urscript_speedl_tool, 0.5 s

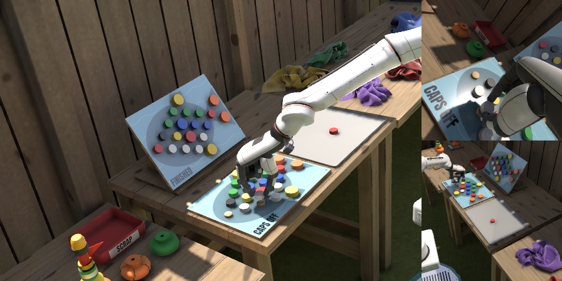R 3 882 1279, 0 100 1, -96 0 27, 11, tips 22 44 176, 22 90 178, 9 63 91, -14 60 81, -31 59 73. Base. Camera 1764, -8 47 88, 99 16 0

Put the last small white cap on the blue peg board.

speedl(in_tool([-0.001, 0.000, 0.039, 0.00, 0.00, 0.00]), a=5)
rq_move(255)
set_thumb([0.000, 0.004, 0.000])
set_index([0.000, -0.003, 0.000])
set_middle([0.000, 0.001, -0.003])
set_ring([0.000, 0.000, 0.000])
set_little([0.000, 0.000, 0.000])
set_base([0.000, 0.000, 0.000])
